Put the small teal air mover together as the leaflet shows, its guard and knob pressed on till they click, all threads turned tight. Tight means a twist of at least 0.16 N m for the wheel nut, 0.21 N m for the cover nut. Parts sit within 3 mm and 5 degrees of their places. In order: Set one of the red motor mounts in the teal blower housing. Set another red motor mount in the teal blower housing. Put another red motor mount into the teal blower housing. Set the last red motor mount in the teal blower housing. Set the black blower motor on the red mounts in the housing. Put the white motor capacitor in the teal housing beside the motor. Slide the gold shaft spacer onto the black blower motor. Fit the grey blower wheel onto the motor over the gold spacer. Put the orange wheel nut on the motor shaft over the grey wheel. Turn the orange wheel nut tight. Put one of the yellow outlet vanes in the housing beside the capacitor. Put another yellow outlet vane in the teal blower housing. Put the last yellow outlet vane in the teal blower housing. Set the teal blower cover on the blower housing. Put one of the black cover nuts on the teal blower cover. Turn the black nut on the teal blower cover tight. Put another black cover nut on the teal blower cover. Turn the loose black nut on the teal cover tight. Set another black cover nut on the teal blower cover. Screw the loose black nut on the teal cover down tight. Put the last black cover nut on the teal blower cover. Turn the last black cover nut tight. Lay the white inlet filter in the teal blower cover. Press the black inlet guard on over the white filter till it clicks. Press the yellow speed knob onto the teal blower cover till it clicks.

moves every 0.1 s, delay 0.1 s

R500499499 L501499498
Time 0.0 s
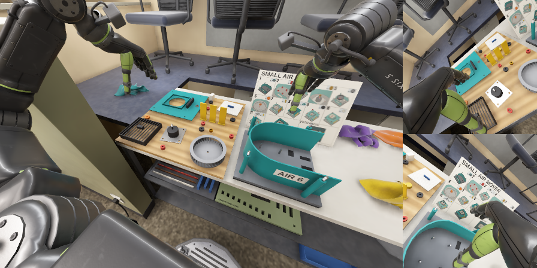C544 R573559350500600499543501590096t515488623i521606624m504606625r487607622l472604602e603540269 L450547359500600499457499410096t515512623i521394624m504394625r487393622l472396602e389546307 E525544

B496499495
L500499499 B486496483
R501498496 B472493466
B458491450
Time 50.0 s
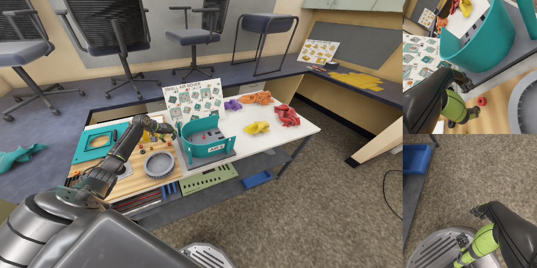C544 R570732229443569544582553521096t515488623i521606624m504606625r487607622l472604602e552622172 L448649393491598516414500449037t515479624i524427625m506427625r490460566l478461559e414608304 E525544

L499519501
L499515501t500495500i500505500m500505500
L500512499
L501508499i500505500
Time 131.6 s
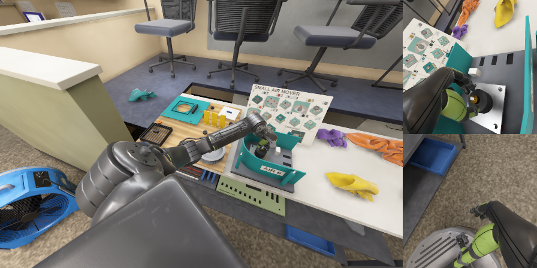C547 R562731200467569564583553485096t515488623i521606624m504606625r487607622l472604602e522622155 L577639361500600504406501467030t515476624i524431625m507431625r490460563l478460557e485610330 E550547

L500454500
L499458499t500510500i500490500m500490500r500500502l500500501
L499467499
L500478500
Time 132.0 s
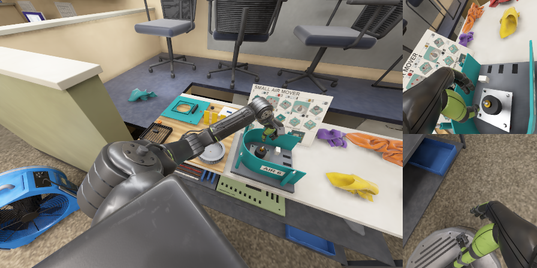C547 R562731200467569564583553485096t515488623i521606624m504606625r487607622l472604602e522622155 L577621361500600504405501467032t515477624i524429625m507430625r490460565l479461559e488604334 E550547

L500490500
hold
hold
hold
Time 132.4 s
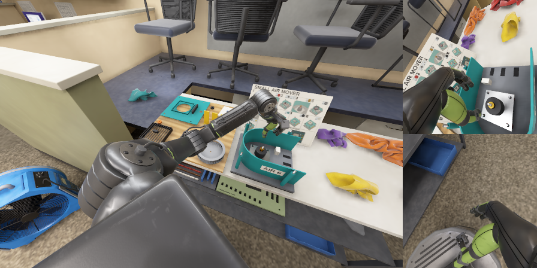C547 R562731200467569564583553485096t515488623i521606624m504606625r487607622l472604602e522622155 L577616361500600504405501467049t515485624i524421625m507421625r490460566l478461560e490602335 E550547

L499499500
hold
Lt500505501i500493500m500497500
Lt500521500i500476497m499484499r500499512l501501504
Lt498536493i499463490m499470494r498479539l500496527
Lt499542484i498458482m498461488r497438546l495464545
Lt501532482i498472485m498466486r497416526l490424527
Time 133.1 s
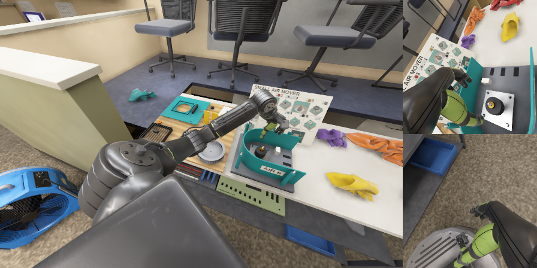C547 R562731200467569564583553485096t515488623i521606624m504606625r487607622l472604602e522622155 L577616361500600503405501467086t515504624i523400623m506407624r489458581l480462567e490602335 E550547

Lt499517487i498485490r500434503l490419498
Lt501506495m499488493l495449482
Lt500502498r501486493l501484487
L499499499t501497503i500504504m500504504r500500502l503503503
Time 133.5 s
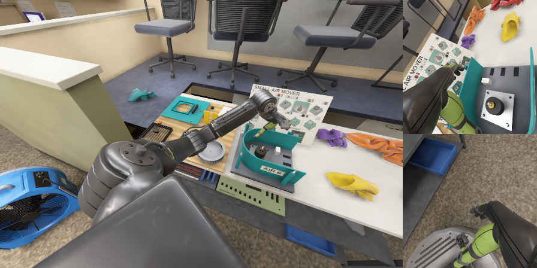C547 R562731200467569564583553485096t515488623i521606624m504606625r487607622l472604602e522622155 L577616361500600503405501467096t514536607i521371607m504373610r487377609l468380590e490602335 E550547

L492501500500501501500t500489508i500511510m500512510r500508508l504508508
L483503501501503501500t500488509m500513510
L471505502502504501500t500489508i500512509m500513509r500511508l501510509
L461507502502506502500t500493504i500514508m500513507r500512508l500511508
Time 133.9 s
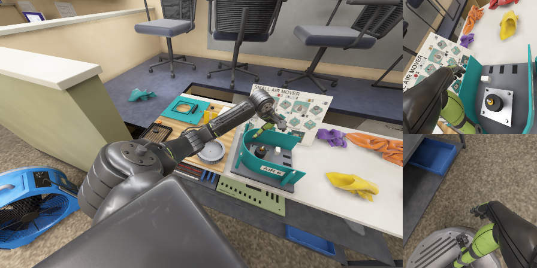C547 R562731200467569564583553485096t515488623i521606624m504606625r487607622l472604602e521622155 L573616362499600504405500469096t515528614i521379615m504380618r488380614l472385594e487602336 E550547

L455509503502507503500i500514508m500513506r500512506l500510507
L452509503503507503500t500496502i500512506m500512503r500513504l500511507
L451510503503507503500t500495503i500512503m500511501r500513501
L451510503503507503500t500492504i500511501m500512500r500513500l500506503
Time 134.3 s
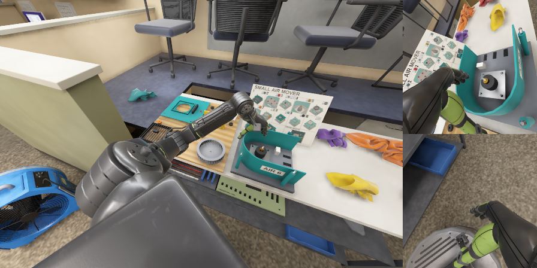C547 R562731200467569564583553485096t515488623i521606624m504606625r487607622l472604602e522622155 L555620363496600509402498478096t515520619i521394624m504396625r488394621l472397603e469605337 E550547

L451510503503508503500t500493504i500512500m500510500r500510500l501507503
L451510503503508503500t500489503i500504499m500505500r500505500l500502501
L451510503503507503500t500490502i500504500m500503500r500503500
L451510503503507504500t500490501l500502501e452487489
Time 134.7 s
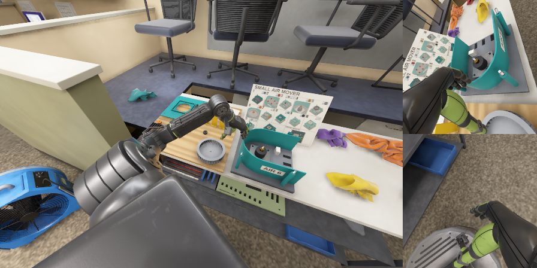C547 R562731200467569564583553485096t515488623i521606624m504606625r487607622l472604602e522622155 L534624364494599514401495489088t515511623i521408625m504408625r488408622l472406607e448603336 E550547

L452513503503507504500t500493500e456487486
L456518502503507503500t500494500e460488484
L468527501502505503500t500497500i500501500m500501500e472497483
L482535501t500493501i500504500m500502500
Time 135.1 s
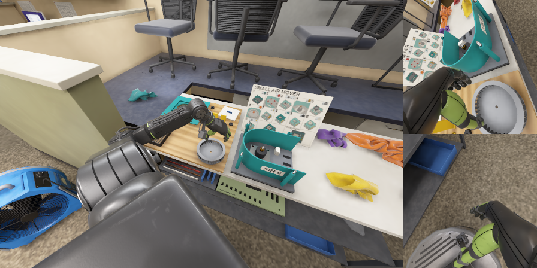C547 R562731200467569564583553485096t515488623i521606624m504606625r487607622l472604602e522622155 L514630366491598520400491500075t515500624i521410625m504409625r488409621l472407608e428597330 E550547

L493533501t500498500i501500500m500501500
L499525500i500499500m500499500
L501513499500500500500m500499500
L501505499i500499500
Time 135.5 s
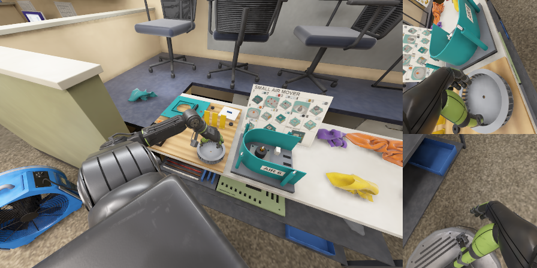C547 R562731200467569564583553485096t515488623i521606624m504606625r487607622l472604602e522622155 L509643366490597521401489502071t515496624i521411625m504410625r488409621l472408608e425600325 E550547

hold
hold
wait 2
L502499500
L503499500
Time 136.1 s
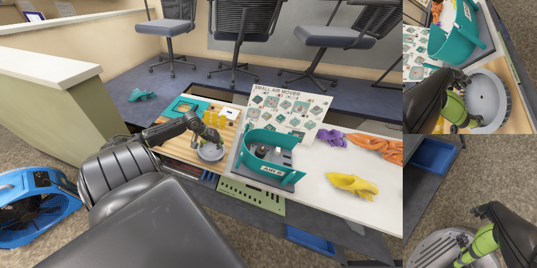C547 R562731200467569564583553485096t515488623i521606624m504606625r487607622l472604602e522622155 L509645366490597521401490502072t515497624i521410625m504410625r488409621l472408608e425601324 E550547

hold
hold
hold
L501509500
L501519501500501500500
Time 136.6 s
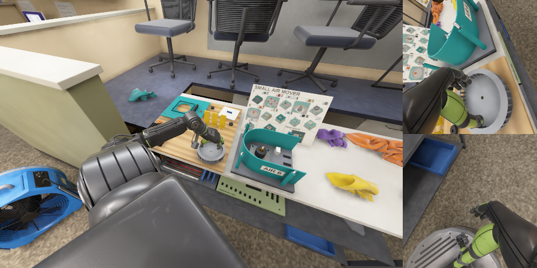C547 R562731200467569564583553485096t515488623i521606624m504606625r487607622l472604602e522622155 L510644366490597521401490502072t515497624i521410625m504410625r488409621l472408608e425601325 E550547

L501522501
L501519501
L501514500
L501510499t500505500i500495500m500495500r500495500l500495498
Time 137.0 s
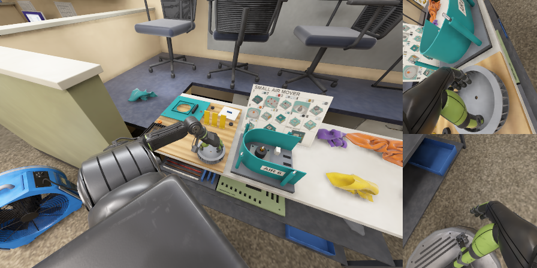C547 R562731200467569564583553485096t515488623i521606624m504606625r487607622l472604602e522622155 L510653367490597521401490503072t515497624i521410625m504410625r488409621l472408608e426603323 E550547

L500505499t500516499i500484499m500483500r500486500l500487494
Lt500524494i500472491m500472492r500474493l500479487
Lt501523491i500471486l499479485
Lt500526486i500484489m500481490
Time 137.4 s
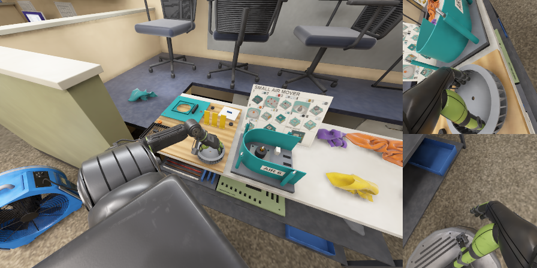C547 R562731200467569564583553485096t515488623i521606624m504606625r487607622l472604602e522622156 L509656367491597521401490503094t514505625i521393624m504399625r488395621l473397603e426604322 E550547

Lt500534482i500489492m500482492r499490495
Lt499541477i500489492m500480491r499488494l499496497
Lt501546473i500487492m500476489r498487493l499497497
L501499500t503549470i500487491m500474488r498485492
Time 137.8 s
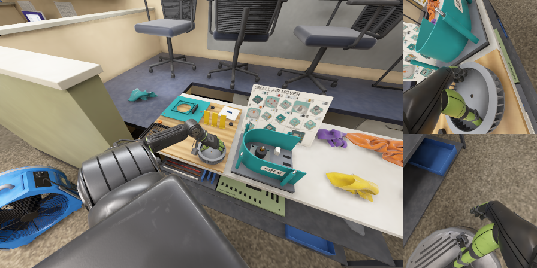C547 R562731200467569564583553485096t515488623i521606624m504606625r487607622l472604602e522622155 L509656366491597521401490503095t511499626i521386618m504392620r489386616l472384594e426604322 E550547

Lt502549470i500485491m500473487r497484491
Lt500549471i500485491m500473486r497484490l500499499
Lt504538483i500490495m500485494r498491495
Lt506532488i500497498m500492497r499495498
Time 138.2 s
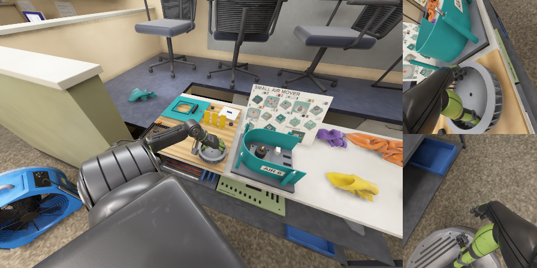C547 R562731200467569564583553485096t515488623i521606624m504606625r487607622l472604602e522622155 L509656366491597521401490503095t508495625i521383616m504387618r489382614l471382591e426604322 E550547

Lt507524493i500502501m500496499
L501499500t505517496i500506503m500497499
L501502500t504516495i500502502m500494498r499494497
L501505500t504520494i500499500m500492497
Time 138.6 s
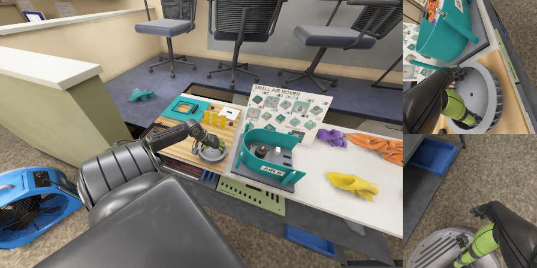C547 R562731200467569564583553485096t515488623i521606624m504606625r487607622l472604602e522622155 L510655367490597521401490503094t511497625i521385617m504389619r489384615l471381591e427604322 E550547

L500505500500500500500t504523493i500496498m500491497
Lt505525493i500496498m500490497
Lt504527492i500496498m500489496
Lt504528492i500495498
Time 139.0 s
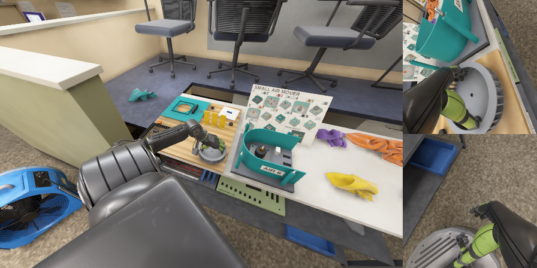C547 R562731200467569564583553485096t515488623i521606624m504606625r487607622l472604602e522622156 L510656367490597522401489503094t511497624i521385617m504390619r489385615l471381591e427605322 E550547

L499502500t504528491
L500494500t504528491i500495498r498493497
L500482500
L501465500m499488496
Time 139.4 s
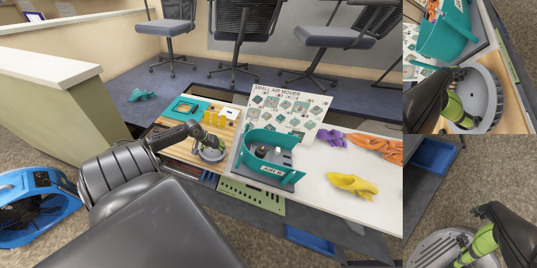C547 R562731200467569564583553485096t515488623i521606624m504606625r487607622l472604602e522622155 L509655367491597521401490503096t513498624i521384617m505390619r489385615l471381591e426604322 E550547

L501453499t502529490i500495497
L506447500e501485515
L513447499
L524451498
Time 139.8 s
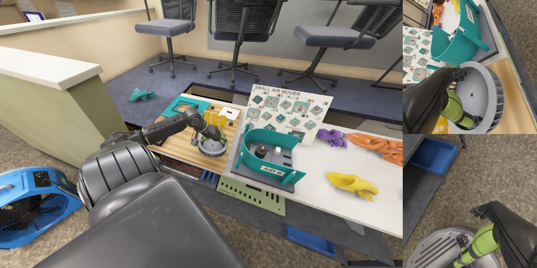C547 R562731200467569564583553485096t515488623i521606624m504606625r487607622l472604602e522622155 L510641366490597521401490503096t513498624i521384617m504391619r489385615l471381591e425598327 E550547

L534458496
L543467495
L550475494501500499500
L553482494
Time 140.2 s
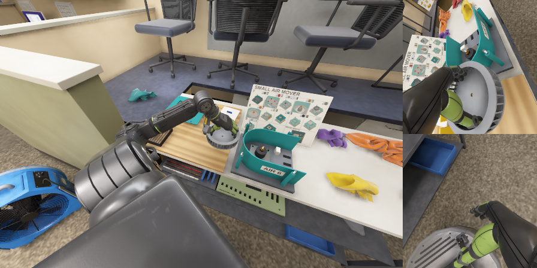C547 R562731200467570564583553485096t515488623i521606624m504606625r487607622l472604602e522622155 L523620365490597521401489502096t513498624i521384617m504390619r489385615l471381591e438595337 E550547

L554485494
L554486494501500499500
L554486493
L554487493501499499500
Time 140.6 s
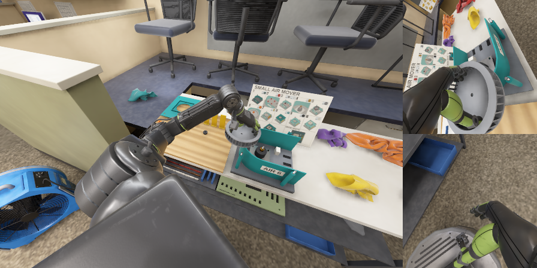C547 R562731200467570564583553485096t515488623i521606624m504606625r487607622l472604602e522622155 L545614363490597522401490502096t513498624i521384617m504390619r489385615l471381591e462598342 E550547

L553491493
L547506494501500499500
L539523495
L523537496501500499500
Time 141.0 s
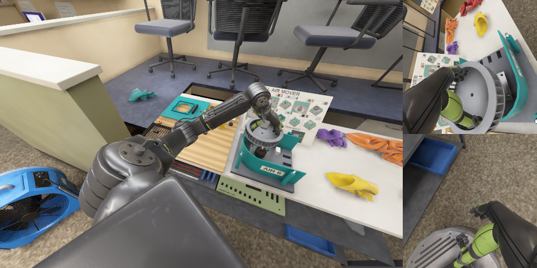C547 R562732200467569564583553485096t515488623i521606624m504606625r487607622l472604602e522622155 L567613361490597522401490501096t513498624i521384617m504390619r489385615l471381591e483596342 E550547

L509542498
L500538500
L498527500
L498514500
